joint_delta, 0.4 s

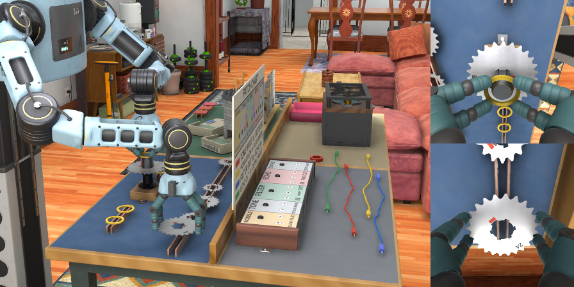R joints 35 37 -44 76 -131 84 -157, 507 -286 874, 0 0 -100, 100 0 0, 87, tips 18 -51 131, 19 52 131, -19 53 131, -19 -52 132. L joints 46 21 -79 110 -131 97 -98, 328 7 935, 0 0 -100, -100 0 0, 23, tips 19 19 109, 19 -20 109, -19 -21 110, -19 21 109. Torso joints 826. Base. Camera 899 -1581 1482, -22 93 -29, 97 23 -1

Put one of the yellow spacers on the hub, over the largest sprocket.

R500500500500500501500485t500514500i502478501m502478501r502521501 L494500489486490482495485t500495498i500507496m500508496r500494497 B500500500
